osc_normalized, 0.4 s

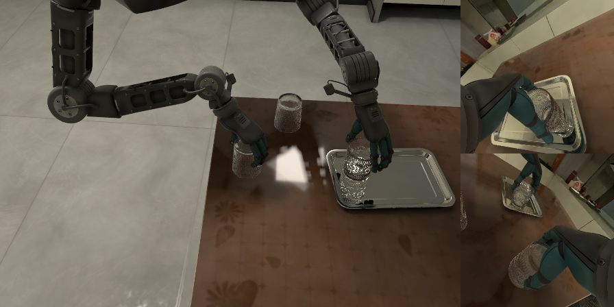R 391 -59 815, 1 1 -100, 97 24 1, 67, tips 15 1 125, 21 84 125, 4 83 125, -12 80 122. L 600 154 831, 0 -1 -100, -96 27 0, 96, tips 15 11 123, 21 -105 124, 4 -106 125, -13 -106 122. Base. Camera 950 -602 1623, -53 45 -72, 65 76 0

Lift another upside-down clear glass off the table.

[-0.002, -0.001, 0.137, 0.124, 0.010, -0.021, -0.08, 0.000, 0.038, -0.008, -0.004, -0.029, -0.007, 0.003, -0.025, -0.008, 0.000, -0.007, 0.000, -0.005, 0.001, 0.207, -0.075, 0.021, 0.000, -1.00, 0.000, 0.000, 0.000, 0.000, 0.000, 0.000, 0.000, 0.000, 0.000, 0.000, 0.000, 0.000, 0.000, 0.000, 0.000]
